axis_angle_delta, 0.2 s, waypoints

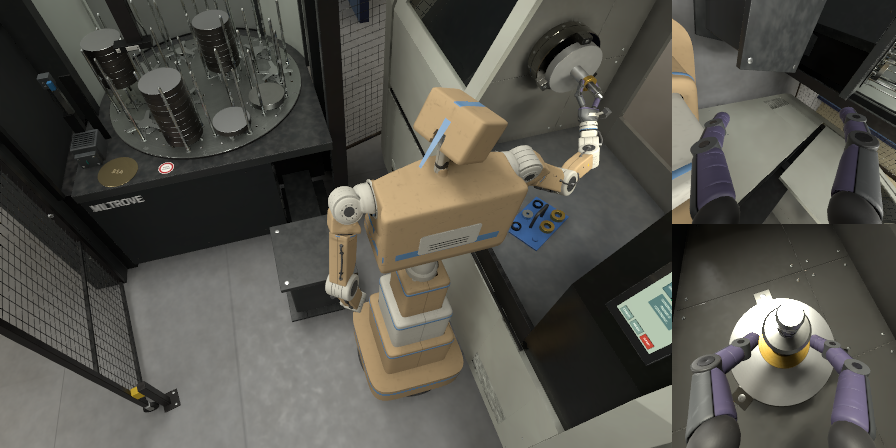R 389 -779 1347, 79 -24 56, -1 -92 -39, 56, tips 0 -36 145, 0 36 146. L 147 267 776, 79 -12 -60, 59 40 70, 126, tips 0 75 146, 0 -74 147. Base. Camera -732 432 2433, 57 -9 -82, -24 -97 -6

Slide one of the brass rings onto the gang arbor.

right position: -0.2 0.1 -0.2; rotation: 0.87 0.47 0.16 0.1; gripper: 7.0; thumb: 0.0 -0.8 0.0; index: 0.0 0.7 0.0
left position: 0.0 0.0 0.0
base: 0.0 0.0 0.0
